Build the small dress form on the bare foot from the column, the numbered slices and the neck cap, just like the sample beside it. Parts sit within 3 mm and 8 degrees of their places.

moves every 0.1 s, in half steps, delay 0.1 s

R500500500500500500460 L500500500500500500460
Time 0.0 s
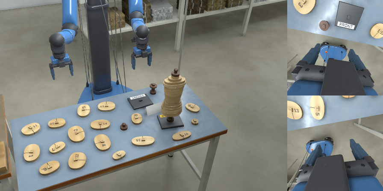C538 R392745601500600500409500459094e392710678 L505745632500600500409500459094e496701710

R493516496500502500460 L506508500500486500460
R484540486500506500460 L515520499500466500460
R474562478500508500500 L525532496500446500500
R467580472498510499460 L532542492500430500460
R464590471498512499460 L537548491500420500467
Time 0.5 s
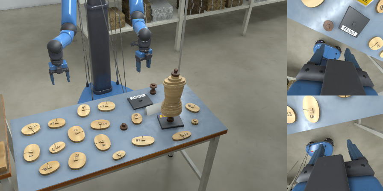C538 R388756597500600500407500463068e391709677 L509751631500600500426500432060e498701710

R462592468500512500473 L541552493498414499500
R465584471499512502500 L541552493498412499500
R469574474497510501500 L538550494500414500500
R477554480498506499500 L535544495500422500500
R487530489498504499500 L532538494498434499500
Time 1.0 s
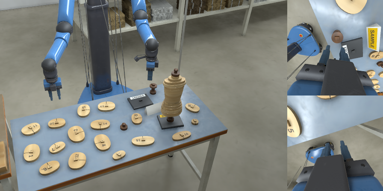C538 R379780590500600501404500473034e387703668 L520766629500600501499501400034e503698707

R493512496 L522528497498452499500
R498504499 L511514499498472499500
L504504501500488500500
L502500501
hold
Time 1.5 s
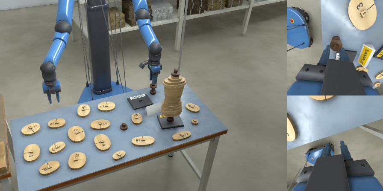C538 R378782589500600500403500474034e385701665 L525771629500600500531501405034e506695704

hold
L501516498498504499500
L503530499498506499500
L503528499
L501520498500502500466
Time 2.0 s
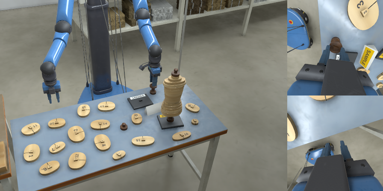C538 R378782589500600500403500474034e386701665 L525775628500600500529500404034e506694703

hold
hold
L499500502
hold
hold
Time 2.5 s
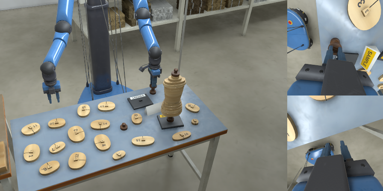C538 R378782589500600500403500474034e386701665 L525777628500600500528500404017e506692702

L500498500
L500488500
L497474497500502500500
R501500498 L476460490500518500500
R501500498500502500500 L451452481500538500500
R499500497 L433448473501552498500
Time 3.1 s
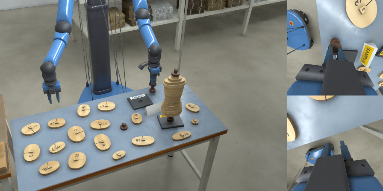C538 R378782588500600500403500474034e386701665 L523772627500600500522500402017e505694703

L425446466501560498500
L427452466500558500500
L436458470500552500500
L458472481500536500500
L478484490502520501500
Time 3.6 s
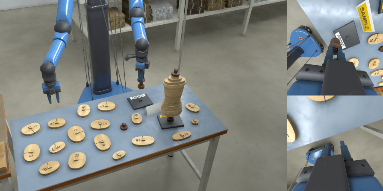C538 R377783588500600500403500475034e385700664 L504759618501600499470500405017e496690698

L491494497
L498498499499502502500
hold
L500498500
hold
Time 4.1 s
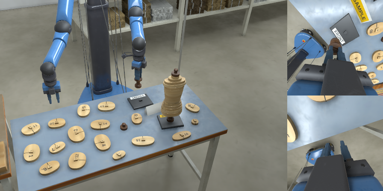C538 R378783588500600500403500475034e385700664 L501757617500600500461500408017e495688696

hold
hold
B503499500
B506497500
B509495500
B512493500
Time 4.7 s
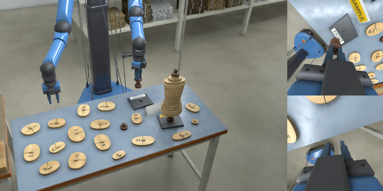C538 R378782586500600500403500475034e385700663 L501756615500600499461499408017e495688695

B515492499
B518491499
B520489500
B522488500
B524487499
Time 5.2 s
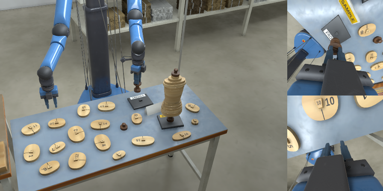C538 R377782575500600500403500475034e385700653 L500756604500600500461500408017e494688685

B527486499
B529485500
B530484500
B531483499
B532483499
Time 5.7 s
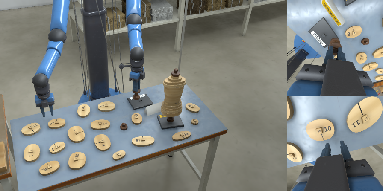C538 R375783558500600500403500475034e383700636 L498757586500600500461500408017e493688668

B533483499
B533483499
B533482499
B533482500
B533482500
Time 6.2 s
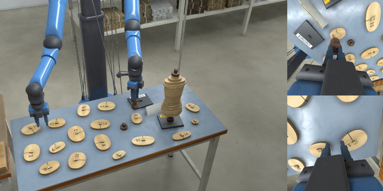C538 R373783537500600500403500476034e381700615 L496756565500600500460500408017e491688647

B533483499
B532483499
B530484499
B528485499
B527486499
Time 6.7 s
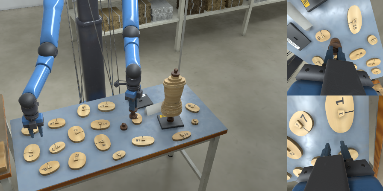C538 R371783517500600500403500476034e380700595 L494757545500600500460500408017e490688626

B525487500
B523488500
B521489499
B518490499
B515492500
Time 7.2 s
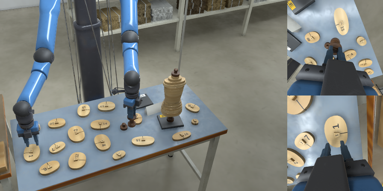C538 R369783502500600500403500476034e378700580 L493757530500600500460500408017e488688611

B512493500
B510495500
B507497500
B504498500
hold
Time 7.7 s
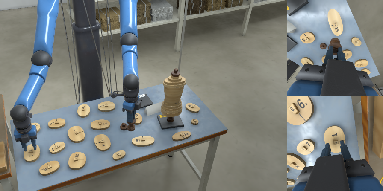C538 R369783496500600500403500476034e378700572 L492757523500600500460500408017e488688603

hold
hold
L501502522500518500500
L504506544500538500500
L505510565500554500500
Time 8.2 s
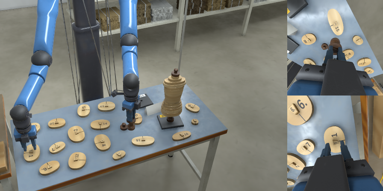C538 R369783496500600500403500476034e378700572 L492757527500600500451500413017e488691605

L506510580500566500500
L507512596501580498500
L510514605503590499500
L514516615503598499500
L515518622503602499500
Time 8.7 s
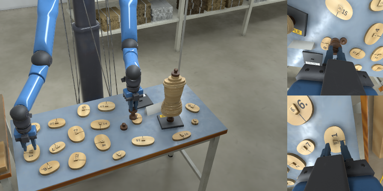C538 R369783496500600500403500476034e378700572 L495760551500600499405500468017e487709628

L519518625503604499500
L522518626500604500500
L525518625500602500500
L525518618503598499500
L524518603503588499500
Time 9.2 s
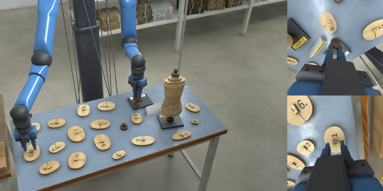C538 R369783496500600500403500476034e378700572 L500765585499600499421500562017e486720660

L519516585501572498500
L515510556501548498500
L509506530501526498500
L504508512500510500500
L501510503
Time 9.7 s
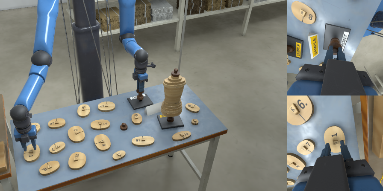C538 R369783496500600500403500476034e378700572 L504768602500600499460501592017e482720678

L500506500
hold
hold
R500502500 L500502500
R498504499 L500508500
R498506499 L500510500
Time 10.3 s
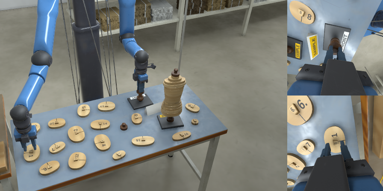C538 R369783496500600500403500476034e378700572 L505769602500600499460500592017e482720679

R499508502 L500510500
R499508502 L499510502
R500508500 L499510502500502500500
R500508500 L500510500
R499508502 L500508500
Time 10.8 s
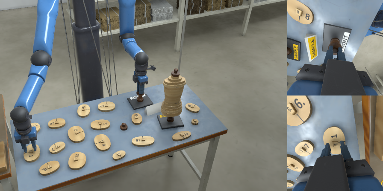C538 R369785496500600500403500476034e377699571 L505772603500600500460500592017e481720679

L500504500
hold
hold
R501506498
R500514500 L500504500500500500510
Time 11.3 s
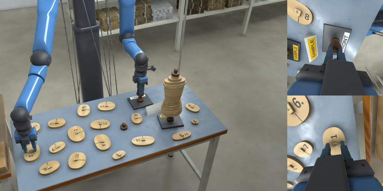C538 R368786496500600500403500476034e377699570 L505773602500600500461500592017e481720679

R500514500 L500502500
R500510500500500500466 L500500500500500500507
hold
hold
hold
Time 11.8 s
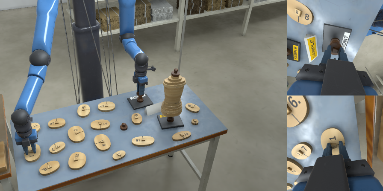C538 R368789496500600500403500476019e377697568 L505773602500600500461500592024e481720679

R500502500 L500498500
hold
R500500500 L500496500500500500510
R500490500 L500486500
R503476503500502500500 L504478501500498500500
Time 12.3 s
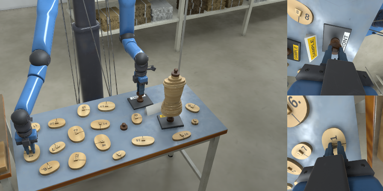C538 R368789496500600500403500476017e377697568 L505772602500600500461500592024e481720679

R514466513500506500500 L525480507500488500500
R529460527500512500500 L552490516500474500500
R546460543500516500500 L578502525500464500500
R561464557500520500500 L599510532500458500500
R576468568502524501500 L612518538500454500500
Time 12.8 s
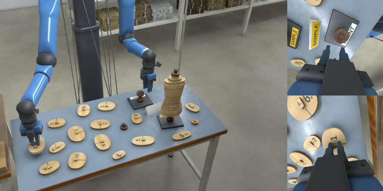C538 R376779503500600499401500486017e381706580 L518770606500600500442500581034e481720677

R587470574503526499500 L617522542501450498500
R595472579501528498500 L617526542503450499500
R600476585500530500500 L613526541503454499500
R604478586502532501500 L600524536501460498500
R604480584503534499500 L580520532501466498500
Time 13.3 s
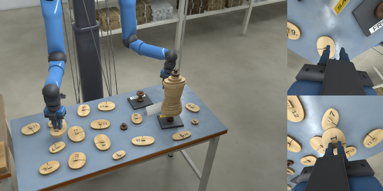C538 R401771525499600499401499513017e388717602 L549776618499600500412499547034e487721669

R605480583501536498500 L552514520501478498500
R606482581501536498500 L528506510501488498500
R606484581501536498500 L511502504
R607484581501538498500
R610486580503538499500
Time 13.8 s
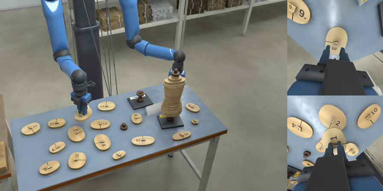C538 R431766548499600499411500546017e391719616 L560779622500600500406500534034e493720666

R610488580503536499500
R611490578501536498500
R611490578501534498500
R610492580501532498500
R611494578501532498500
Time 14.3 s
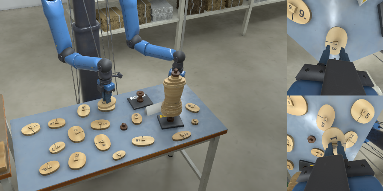C538 R461763570499600499431500573017e397719619 L559779622500600500406500534034e493720666

R611498578503530499500
R611500578503528499500
R609500577501524498500
R604502574501520498500
R591504563501518498500
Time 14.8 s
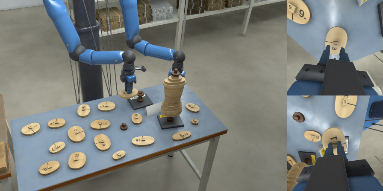C538 R490763592499600500452500588017e414715618 L559779622500600500406500534034e493720666

R575506551501514498500
R549506536501508498500
R527504520
R513506506501502498500
R504508501
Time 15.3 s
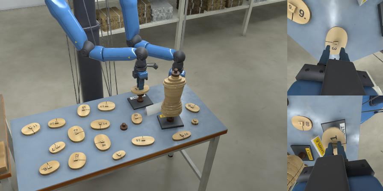C538 R505764602500600500460500592017e426710620 L560779622500600500406500534034e493720666

R500506500
hold
hold
hold
R499502502
R499506502
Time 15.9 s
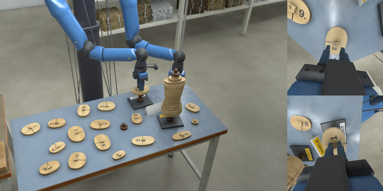C538 R505766602500600500461500592017e426710620 L559779622500600500406500534034e493720666

R499508502
R499508502
R502508501
R502508501
R500508500
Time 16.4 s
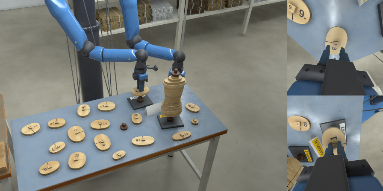C538 R505768602500600500461500592017e426710620 L559779622500600500406500534034e493720666

R500510500
R500506500
R500502500
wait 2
R500500500500500500510
R500498500500500500507
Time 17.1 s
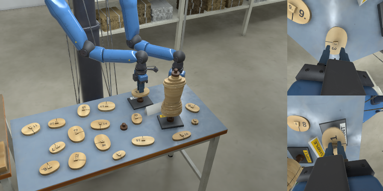C538 R505770602500600500461500592017e427710620 L559779622500600500406500534034e493720666

hold
hold
hold
R500496500500500500510
R500486500
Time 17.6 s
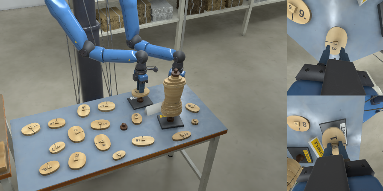C538 R505770602500600500461500592024e427710620 L559779622500600500406500534034e493720666

R496476499500498500500
R482480485500490500500 L499510497
R464488471500482500500 L498518493
R445496456499474502500 L498516493
R435502444500466500500 L498512495
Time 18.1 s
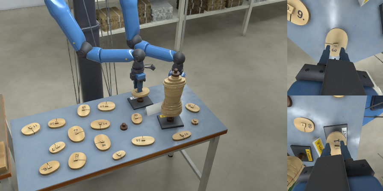C538 R499765598500600500451500587034e423712619 L559782621500600500406500534034e493720666

R422510433500460500500
R411514425499454502500
R405518421499450502500
R401522418500446500500
R400522417500442500500
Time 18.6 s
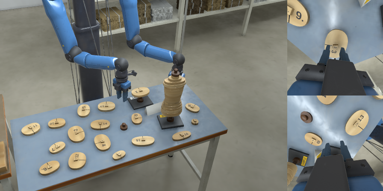C538 R476769577500600500419500559034e408717617 L559783620500600500406500534034e494720665

R398522416497442501500
R398526414497440501500
R400526415499440502500
R400524415499442502500
R400526417497446501500
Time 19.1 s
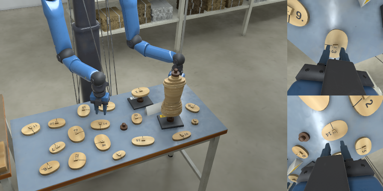C538 R448776554500600501400500506034e397719615 L559783620500600500406500534034e493720665

R405524421497450501500
R411522425499454502500
R425518434499462502500
R439516449497470501500
R461510466497480501500
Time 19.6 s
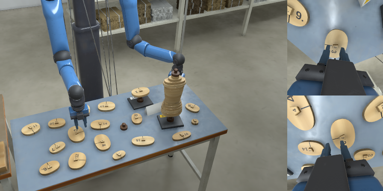C538 R424782534500600501407500464034e394718608 L559783620500600500406500534034e493720665

R481504483500490500500
R494500494
hold
hold
R501516498
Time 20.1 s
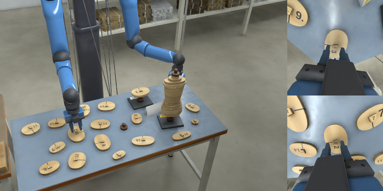C538 R420783531500600500409501458034e393717606 L559783620500600500406500534034e493720665

R501530496499498502500
R501528498
R500520500498500499466
R500510500
R499502502500500500500
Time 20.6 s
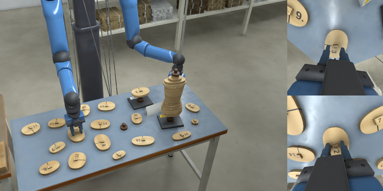C538 R420789530500600500410500457034e393717605 L559783620500600500406500534034e493720665

R499502502
hold
hold
R500500500
R500490500
R503476503500498500500
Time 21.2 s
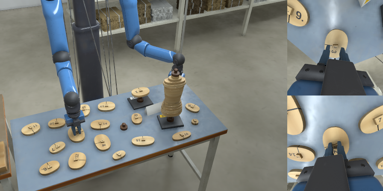C538 R420789530500600500410500457017e393717605 L559783620500600500406500534034e493720665

R518464517500490500500
R536460531500482500500
R553458548500472500500
R570456560500464500500
R582456568502460501500
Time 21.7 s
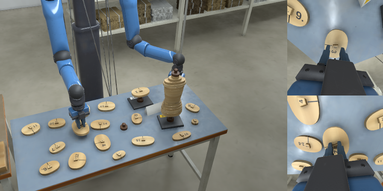C538 R427780537500600499417499445017e394718610 L559783620500600500406500534034e493720665

R590460575502454501500
R597462580501450498500
R599464582503446499500
R600466583502444501500
R603468582501442498500
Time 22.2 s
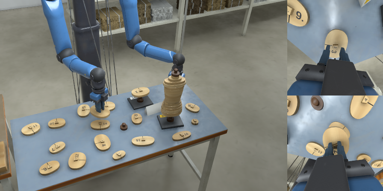C538 R452769558499600499449499414017e397719616 L559783620500600500406500534034e493720665

R603472582501442498500
R602476584502444501500
R602480584502448501500
R602484584501450498500
R597488580501454498500
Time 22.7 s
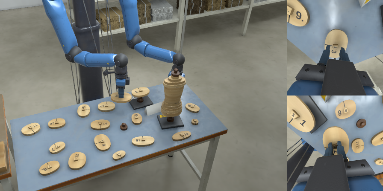C538 R480762582499600499500499400017e410716617 L559783620500600500406500534034e493720665

R587494572503458499500
R575500559503466499500
R560504548501474498500
R538504530501484498500
R520504515500492500500
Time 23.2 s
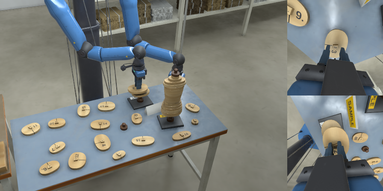C538 R502761600499600500536500407017e425711619 L559783620500600500406500534034e493720665

R507506504
R502508501
R500506500
R500502500
hold
